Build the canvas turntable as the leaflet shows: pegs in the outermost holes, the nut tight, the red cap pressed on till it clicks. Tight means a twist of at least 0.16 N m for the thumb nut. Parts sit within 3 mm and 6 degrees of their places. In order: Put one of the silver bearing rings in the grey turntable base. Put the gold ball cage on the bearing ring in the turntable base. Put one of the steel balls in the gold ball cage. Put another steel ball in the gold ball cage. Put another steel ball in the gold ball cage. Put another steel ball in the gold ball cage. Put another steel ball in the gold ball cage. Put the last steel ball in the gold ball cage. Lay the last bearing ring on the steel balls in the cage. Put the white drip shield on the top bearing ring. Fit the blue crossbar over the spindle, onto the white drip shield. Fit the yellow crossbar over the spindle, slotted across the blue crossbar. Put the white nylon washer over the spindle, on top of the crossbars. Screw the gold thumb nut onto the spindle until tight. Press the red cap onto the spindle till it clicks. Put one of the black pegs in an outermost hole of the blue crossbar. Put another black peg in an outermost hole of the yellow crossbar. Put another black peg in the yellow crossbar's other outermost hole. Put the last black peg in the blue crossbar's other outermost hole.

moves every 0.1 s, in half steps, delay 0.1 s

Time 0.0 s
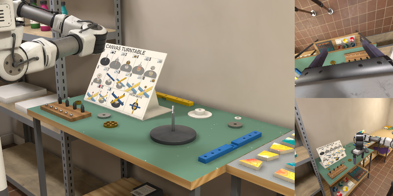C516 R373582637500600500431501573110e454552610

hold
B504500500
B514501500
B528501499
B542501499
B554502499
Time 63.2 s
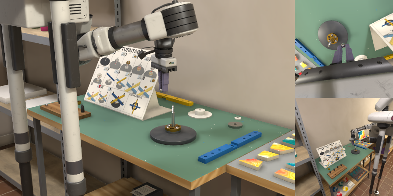C516 R520606632499600501459499591012e521530542

R570578458499528499500e499538475
R538598478500516500500e510546495
R518596492
R504574498
R500548500
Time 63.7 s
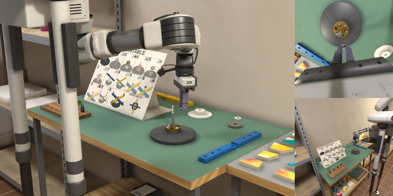C516 R533626625499600500476499597012e523541539

R500522500
hold
hold
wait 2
R486514498499500499500
R476530494
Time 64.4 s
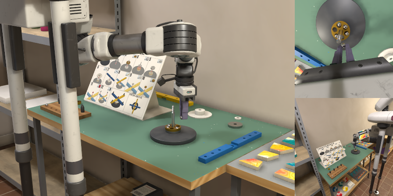C516 R533630625500600501476499597012e523543539

R477538496
R490532496500500500515
R499518499500500500510
R500508500
hold
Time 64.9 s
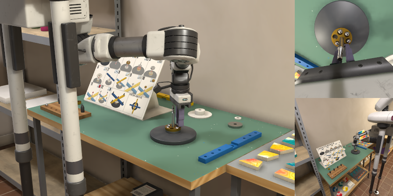C516 R530637624500600500476500597012e524546540

R500500500
hold
hold
hold
R497482521e508486524
R490464544500498500506
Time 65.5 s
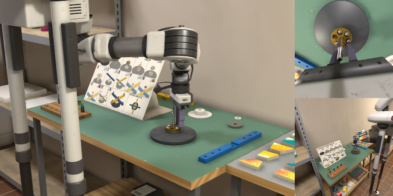C516 R529636625500600500476500597022e524546541

R463456569500490500500
R432464576499482501500
R401480577499474501500e527494584
R385494571500470500500e525498589
R376502566500468500500e522504598
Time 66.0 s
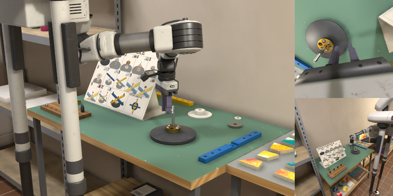C516 R511629642500600499460501592028e530543559

R376502563500468500500e520510604
R376502563500466500500e513512617
R376504563501466501500e504514624
R376504566500468503500e496516633
R376502566500468503500e485516637
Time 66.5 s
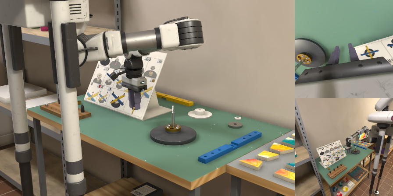C516 R480630658500600500436501577028e532546589

R375502565500466500500
R376504563500466500500
R377502565500468500500e449518637
R376502566501468501500e438514632
R375502565501470501500e427514626
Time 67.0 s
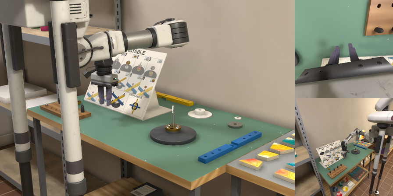C516 R449630674500600499417501556028e520550624

R376502563501472501500e416516618
R377502565501474501500e407516610
R377504565501476501500e402516600
R376504566501480501500e397520590
R376504566501484501500e391516582
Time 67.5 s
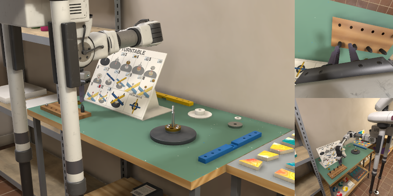C516 R418631690500600499407500536028e497554651

R376506566501488501500e383514573
R380504564503490500500
R391504561503492500500
R407502553
R433502539501498501500e429506522
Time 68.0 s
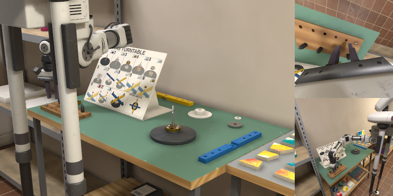C516 R389632705500600499404501528028e468559665

R457502526
R482502514
hold
hold
hold
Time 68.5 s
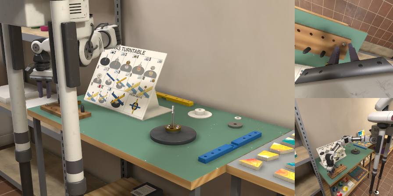C516 R384633708500600500404500528028e462559667

hold
R501524499
R501548499500498500500
R501554499
R501538501
R501522499
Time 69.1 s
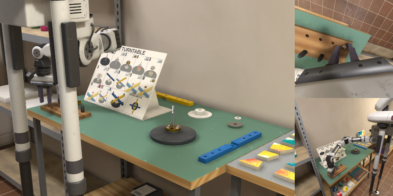C516 R384641708500600500404500527028e462564666

hold
hold
R500500500500500500472
hold
hold
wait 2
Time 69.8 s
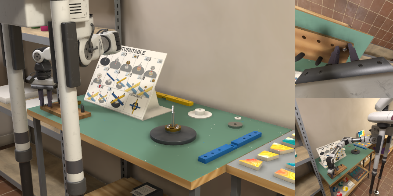C516 R384643708500600500404500527020e462565666

hold
hold
hold
R503472500e504480501
R508446497e513464501
R527432484e536456492
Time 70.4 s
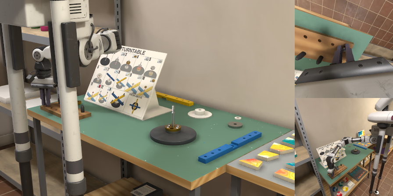C516 R385638708500600500404500527012e463561666

R552444469e564464482
R584464454e592472470
R604486441e610486456
R617496433e617486444
R618498431e613484435
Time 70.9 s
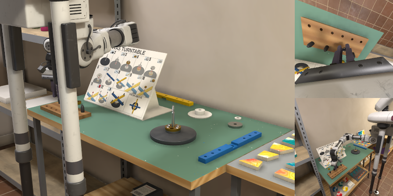C516 R405629696500600501404499527012e486555658

R618500431e607486426
R620500433e605488417
R620500433e601488405
R618496431e594484399
R615500426e585486391
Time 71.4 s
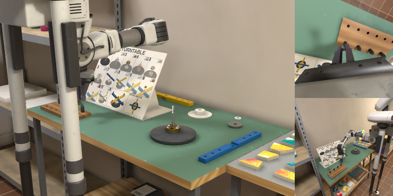C516 R435629679500600501404499527012e512551636

R614498425e579482380
R611500422e568482373
R611498422e558480367
R608498419e546478359
R606500415e533478352
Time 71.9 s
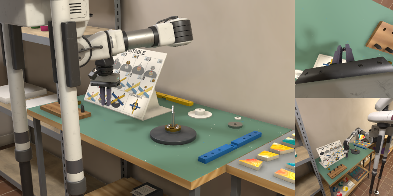C516 R462629660500600500404499527012e529547603

R603500412e520476349
R600500410e509476341
R599500408e493476343
R596500406e479476344
R594500404e465472350
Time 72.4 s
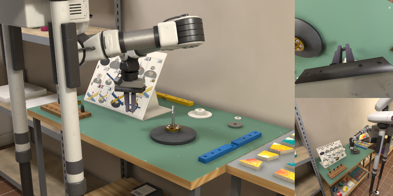C516 R488629638500600500404499527012e530541564

R591500405e453474361
R583500413e450478379
R573500425e451482405
R552502448
R532502467
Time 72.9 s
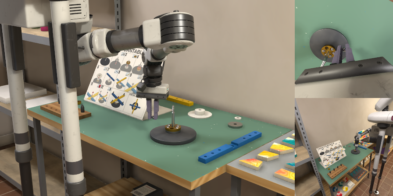C516 R506629619499600500404499527012e521536538

R513500485
hold
hold
R500500500
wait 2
R524508500500502497500
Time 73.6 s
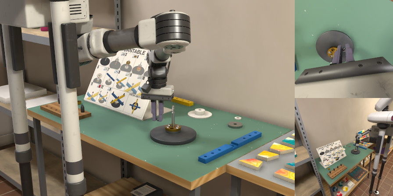C516 R509629616500600500404500527012e518535533

R550518499
R565526499
R559530500
R540528501
R516526501500500500514
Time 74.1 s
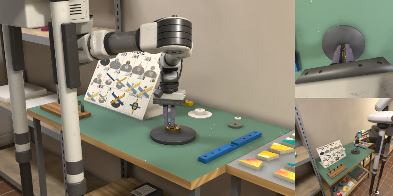C516 R521635616500600500404500528012e519540533

R503516500500500500510
hold
hold
hold
hold
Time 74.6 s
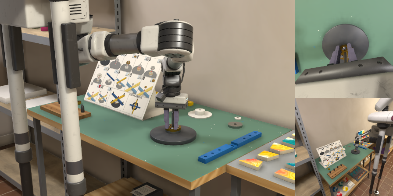C516 R521637616500600500404500528022e520541534

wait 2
R516484488e491480492
R537466477499496499540
R567450479492486500540
R590448495486476504540
R610456518478464504540
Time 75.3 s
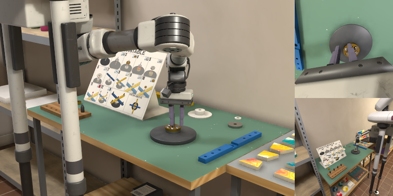C516 R530630612500600496402501522038e519535534

R618468536473458503533e546490598
R618484555472454499500e552500622
R614500565473454497500e548514632
R609516574471454496500e541528639
R606526579471456493500e532538641
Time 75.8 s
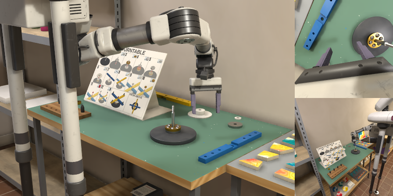C516 R559625624503597475401500486078e530537563

R602532581474456490500e520540639
R598534580475458489500e509546634
R587532573479462487500e499544618
R573532563484468488500e492540598
R553522545490476491500e492532568
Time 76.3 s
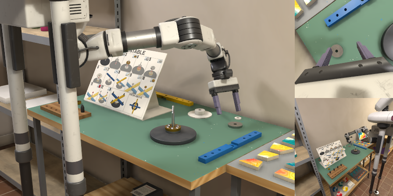C516 R582632643521589460412499453078e531548594

R533514529493484493500e492522541
R515508513
R507504504
hold
hold
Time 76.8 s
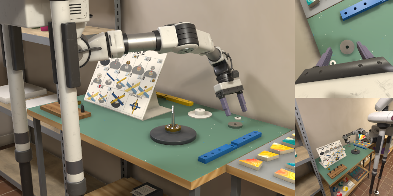C516 R588635648527587458417500445078e530551600

hold
hold
R495528493500498500500
R494552486
R494560486500498500500
R500542492
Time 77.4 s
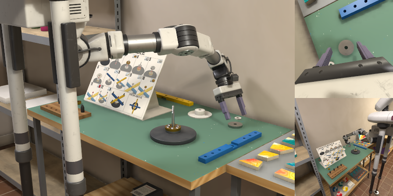C516 R587640647528587458417500444078e531553599

R498524496
hold
hold
R500500500500500500467
hold
R500502500
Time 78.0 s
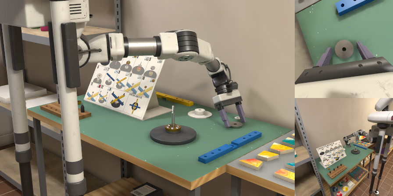C516 R587646646528586459417500444078e531557598

hold
hold
hold
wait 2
R497478500e500478497
R490454499
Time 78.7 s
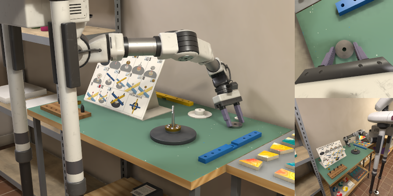C516 R587645646528587459417500444057e531556598

R466436496500496500500
R435438495500492500500
R408440492500490500500
R395438491499490501500e495426458
R388438490499488501500e491426462
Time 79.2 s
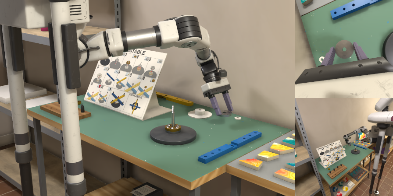C516 R570630644532587461421501438057e531540588

R386438489499488501500e488432468
R383444484499488501500e489452461
R384446476499486501500e493472454
R384454468499484501500
R385458461499482501500e495486452
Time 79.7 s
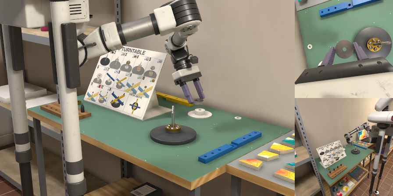C516 R542616639536586465430501429057e529529578

R386466456499482501500e497498452
R393472455499482501500e496496459
R410482459499486501500e494488476
R430490467499488501500
R458504481
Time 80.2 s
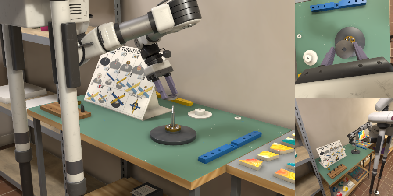C516 R519610630540586470439500420057e528527570

R481514491500496500500
R494514497
R497506500
hold
hold
hold
